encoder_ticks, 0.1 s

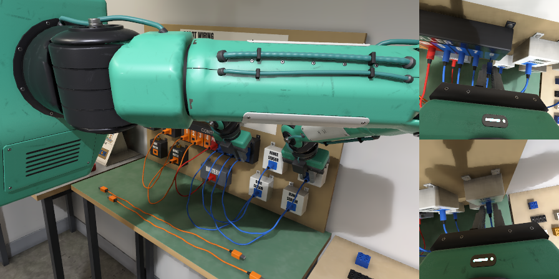R joints 96 60 -120 108 -131 47 -110, 645 -346 1001, 56 1 -83, 0 -100 -2, 18. L joints 87 -1 -109 85 -129 73 -82, 633 -128 999, 58 0 -81, -1 -100 -1, 11. Torso joints 759. Base. Camera -146 -589 1385, 75 57 -35, 62 -79 5
3139,2726,682,3279,559,2577,799,18,3039,2032,809,3013,581,2878,1121,11,759,0,0,2048

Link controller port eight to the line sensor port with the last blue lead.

3142,2731,683,3288,559,2582,799,18,3038,2031,809,3002,583,2872,1113,0,759,0,0,2048
